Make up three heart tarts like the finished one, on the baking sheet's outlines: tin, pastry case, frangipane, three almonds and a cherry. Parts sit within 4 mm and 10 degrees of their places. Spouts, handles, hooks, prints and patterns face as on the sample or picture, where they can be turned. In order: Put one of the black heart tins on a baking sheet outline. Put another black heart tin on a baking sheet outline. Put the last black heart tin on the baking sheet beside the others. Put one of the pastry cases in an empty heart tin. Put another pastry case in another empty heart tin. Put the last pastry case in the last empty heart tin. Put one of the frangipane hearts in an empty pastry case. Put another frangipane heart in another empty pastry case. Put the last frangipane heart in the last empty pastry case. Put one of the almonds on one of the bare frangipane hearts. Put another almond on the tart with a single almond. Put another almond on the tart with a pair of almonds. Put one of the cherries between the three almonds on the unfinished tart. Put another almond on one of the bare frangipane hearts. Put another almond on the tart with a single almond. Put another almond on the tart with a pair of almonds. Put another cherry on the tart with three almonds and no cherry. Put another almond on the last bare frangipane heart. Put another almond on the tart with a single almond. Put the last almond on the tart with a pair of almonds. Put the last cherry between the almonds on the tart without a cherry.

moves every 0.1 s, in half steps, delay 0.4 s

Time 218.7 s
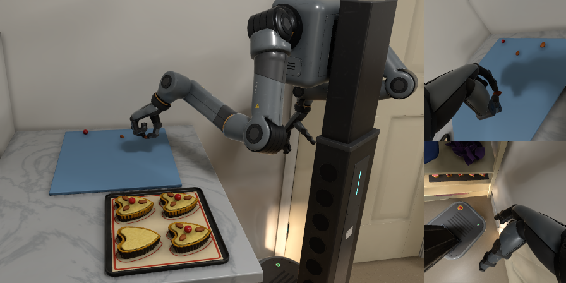C522 R591661640537585461424551540096t517487622i529606623m506607625r482607621e659586598 L451634576500600500598500478001t517467608i525444610m506456566r487459559e544599509

L515500392500528500500
L515500392500528500500e526412448
L515500392501526498500e530442474
L516500393501526498500e532478497
L515500395500528500500e528506511
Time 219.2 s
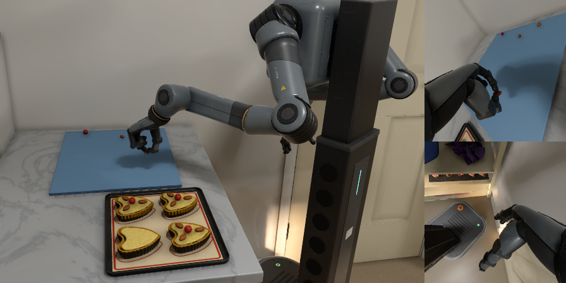C522 R591661640537585461424551540096t517487622i529606623m506607625r482607621e659586598 L455634549500600500590500457001t517467608i525444610m506456566r487459559e554582493

L515500395500530500500e519526520
L515500395500530500500e504540524
L514500394500528500500e490546526
L516500393501526498500e478534514
L516500393499524497500e471506496
